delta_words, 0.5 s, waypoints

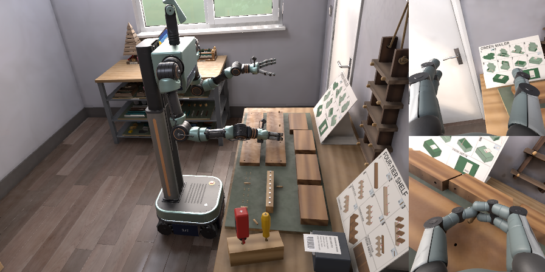R 325 911 1472, 95 29 13, 23 -37 -90, 0, tips 0 -8 130, 12 2 128, -12 7 131. L 368 696 1955, 98 -1 -22, -21 24 -95, 126, tips 0 75 145, 12 -74 147, -12 -74 147. Base. Camera 1784, -5 51 86, 100 10 0

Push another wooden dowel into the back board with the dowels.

R right 6 down 11 tipaway 0t500505498i500499499m500492495 L right 0 B500500500
